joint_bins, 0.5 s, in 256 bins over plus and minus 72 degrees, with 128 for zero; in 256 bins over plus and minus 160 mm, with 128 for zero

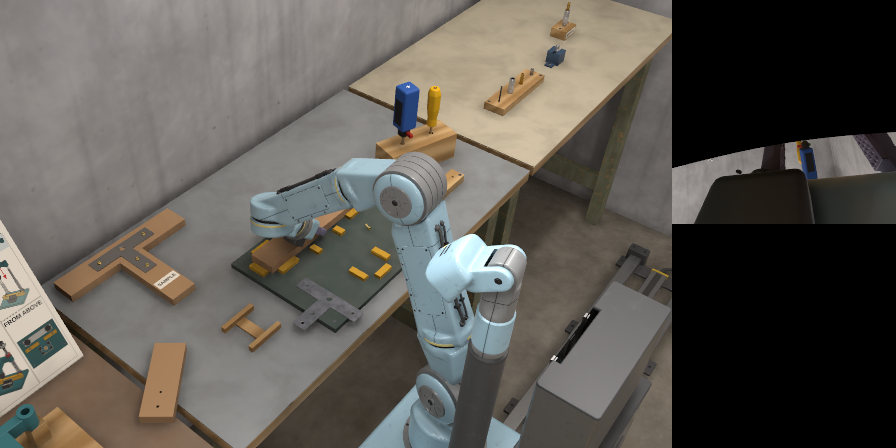R joints 12 16 20 114 -79 83 -78, 481 -108 21, 0 -71 -70, 100 0 0, 57. Torso joints 312. Base. Camera -303 810 1107, 47 -58 -66, -77 -63 1

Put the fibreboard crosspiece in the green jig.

128 129 128 128 128 128 129 239 128 128 128 128
